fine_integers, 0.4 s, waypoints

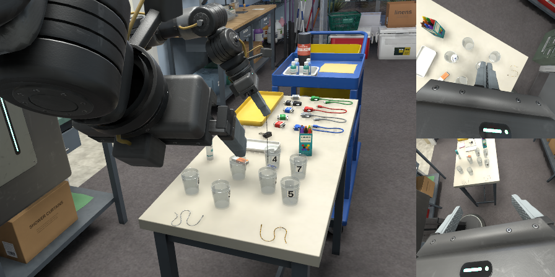R 456 34 474, -6 74 -67, 99 11 3, 110. L 359 679 259, 48 13 -87, 27 -96 0, 2. Camera 645 -305 655, -39 82 -42, 92 39 -8
45580,3384,47442,-16133,-18209,-7489,11000,35856,67886,25909,-29438,-4080,-7816,173

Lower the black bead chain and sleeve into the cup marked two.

45574,3381,47443,-16131,-18209,-7491,11000,35870,67929,24488,-29596,-3420,-7754,40
